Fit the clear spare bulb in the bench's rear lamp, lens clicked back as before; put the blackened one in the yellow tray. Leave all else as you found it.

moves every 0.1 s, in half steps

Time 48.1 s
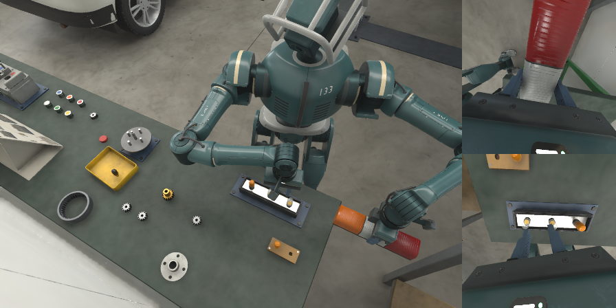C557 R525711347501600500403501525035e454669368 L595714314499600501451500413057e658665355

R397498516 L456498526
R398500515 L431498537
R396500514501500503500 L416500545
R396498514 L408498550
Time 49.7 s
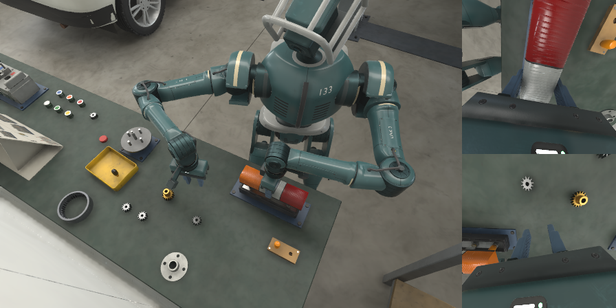C557 R455710358500600500403500525035e418667421 L521718355500600501451501413057e595666336

L496548503
L503530499
L501512498
L500504500
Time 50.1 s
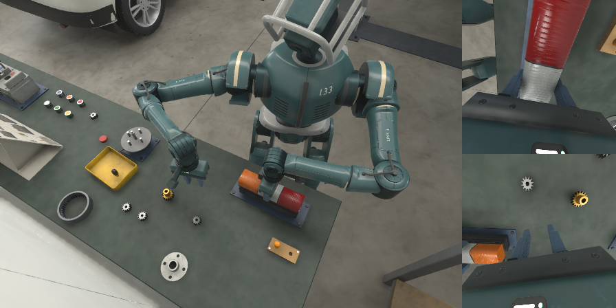C557 R455710358500600500403500525035e418667421 L521725355499600501451501413057e594670336

hold
hold
hold
L500506500498500499500
L501514498
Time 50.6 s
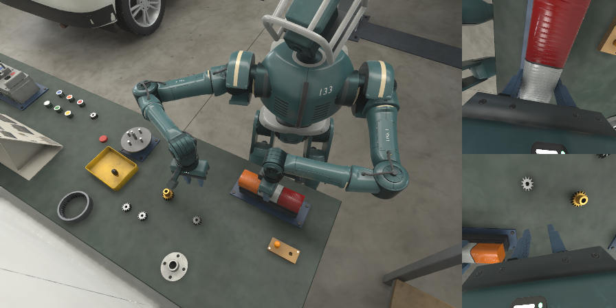C557 R455710358500600500403500525035e418667421 L521726356500600501451500413057e594670336

L500516500
L500514500
L500512500
L500512500
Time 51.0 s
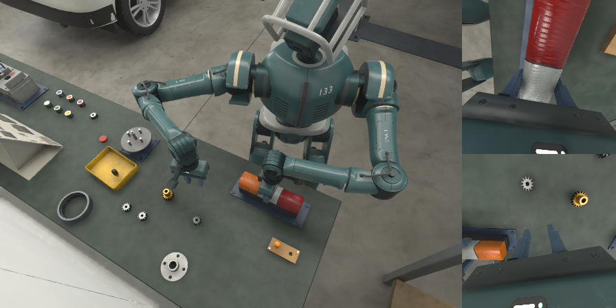C557 R455710358500600500403500525035e418667421 L521729355500600500451500413057e594672336

L500512500
L500518500
L500522500
L502526501
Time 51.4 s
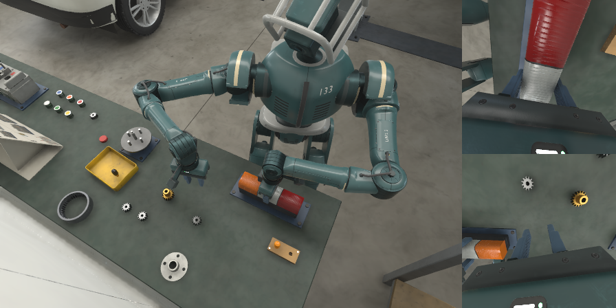C557 R455710358500600500403500525035e418667421 L521729355500600500451500413057e594672336

L500526500
hold
hold
L500514500
L500506500
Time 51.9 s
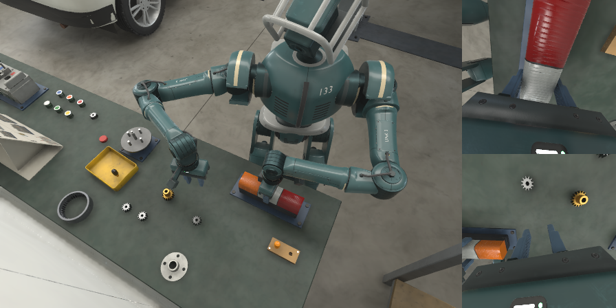C557 R455710358500600500403500525035e418667421 L521729355500600500451500413057e594672336

L500500500
L500496500
hold
hold
L500500500
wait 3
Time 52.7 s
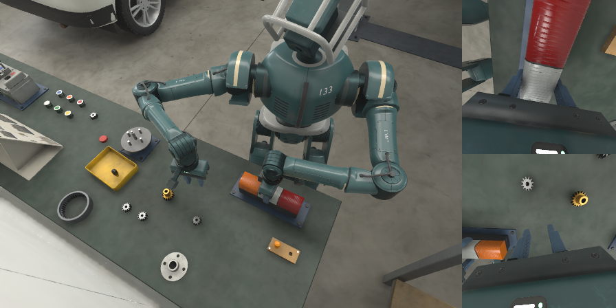C557 R455710358500600500403500525035e418667421 L521729355500600500451500413057e594672336

L500500500500500500521
hold
hold
hold
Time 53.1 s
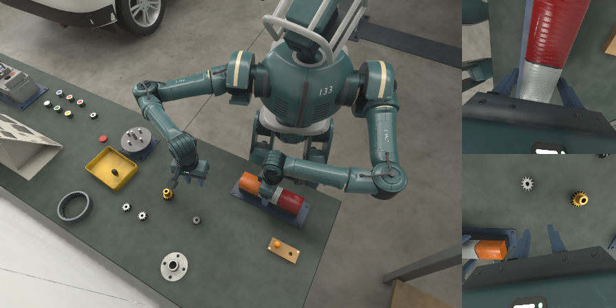C557 R455710358500600500403500525035e418667421 L521729355500600500451500413078e594672336

hold
hold
L500494500
L500478500
L500456500
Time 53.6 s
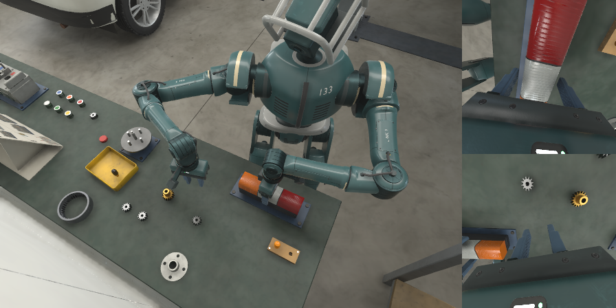C557 R455710358500600500403500525035e418667421 L521726355500600500451500413078e594671336

L500434500
L500418500
L499414502
L499428502
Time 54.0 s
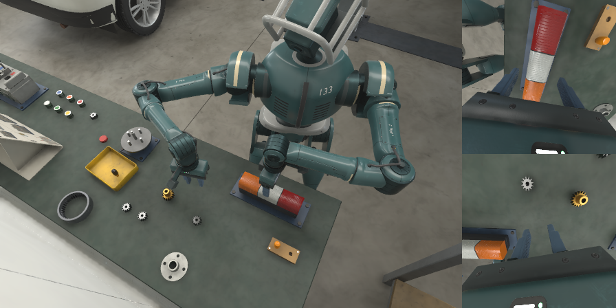C557 R455710358500600500403500525035e418667421 L521708356499600500451500413078e594662336

L500450500
L500472500
L500488500
hold
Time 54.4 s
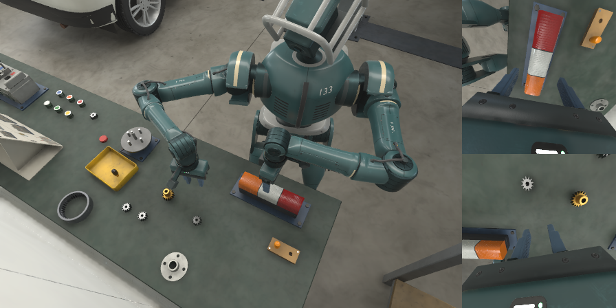C557 R455710358500600500403500525035e418667421 L521703356500600500451500413078e593658336

hold
hold
hold
hold
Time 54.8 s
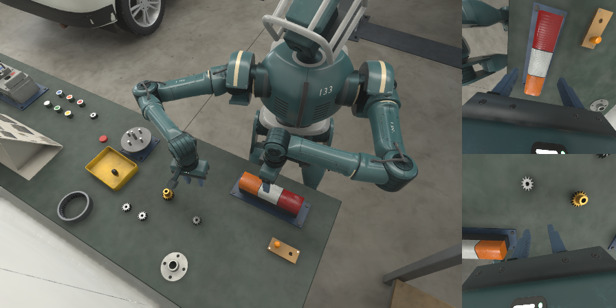C557 R455710358500600500403500525035e418667421 L521703356500600500451500413078e593658336

hold
hold
hold
hold
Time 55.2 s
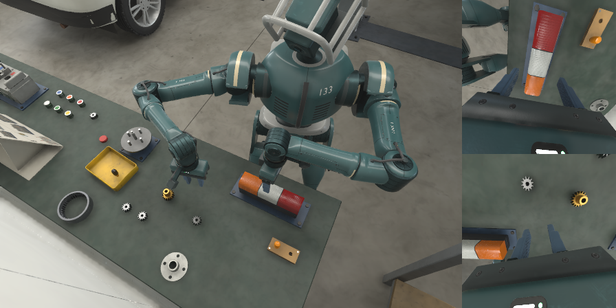C557 R455710358500600500403500525035e418667421 L521703356500600500451500413078e593658336

done
